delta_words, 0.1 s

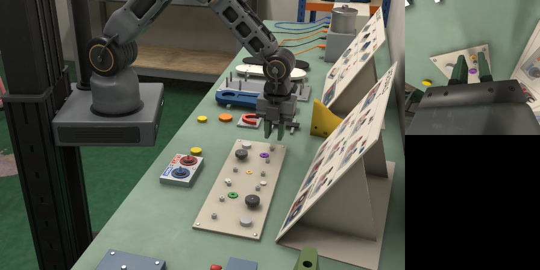R 187 571 1110, 0 100 0, 93 0 -36, 23. Base. Camera 1469, 0 46 89, 100 1 0

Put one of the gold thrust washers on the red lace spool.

R down 4 tipaway 0 B500500500
